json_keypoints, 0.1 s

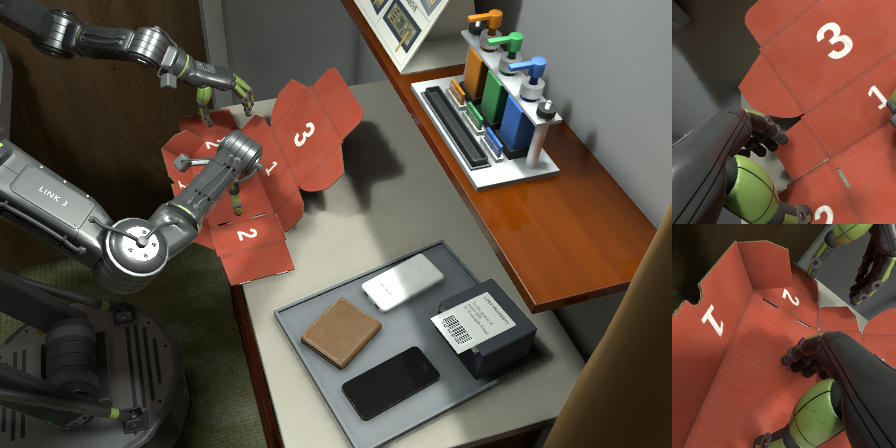R 453 -33 817, -1 2 -100, 11 99 2, 80, tips 15 -1 124, 21 94 125, 4 94 125, -12 95 122, -27 96 107. L 477 149 873, 16 -6 -98, -99 -1 -16, 70, tips 15 -4 124, 21 -89 126, 4 -90 125, -12 -90 122, -27 -91 108. Base. Camera 351 -1050 1781, 21 66 -72, 96 -29 1
{"right": {"points": [454.0, -35.6, 936.9, 447.4, -83.4, 816.1, 458.9, 16.4, 817.8], "thumb": [14.8, -1.1, 124.5], "index": [20.9, 94.4, 125.3], "middle": [4.1, 94.4, 125.5], "ring": [-12.5, 94.7, 121.8], "little": [-27.5, 95.6, 106.8]}, "left": {"points": [457.4, 156.2, 991.4, 432.7, 148.3, 865.9, 521.6, 149.4, 880.7], "thumb": [15.2, -4.3, 124.3], "index": [21.0, -89.5, 125.6], "middle": [4.0, -89.6, 125.1], "ring": [-12.3, -89.8, 121.6], "little": [-27.2, -91.4, 108.4]}, "base": [0.0, 0.0, 0.000]}

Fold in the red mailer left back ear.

{"right": {"points": [453.4, -35.0, 923.9, 445.1, -85.6, 804.3, 456.7, 14.3, 803.6], "thumb": [15.4, 2.1, 125.0], "index": [21.7, 94.3, 125.2], "middle": [2.4, 100.0, 126.7], "ring": [-12.4, 94.9, 121.7], "little": [-27.4, 95.6, 106.9]}, "left": {"points": [484.0, 185.5, 983.2, 440.7, 171.6, 863.3, 531.2, 173.9, 864.5], "thumb": [15.7, -3.8, 124.3], "index": [21.1, -89.3, 125.6], "middle": [4.0, -89.7, 125.2], "ring": [-12.3, -89.5, 121.6], "little": [-27.1, -91.6, 108.8]}, "base": [0.1, -0.1, 0.000]}
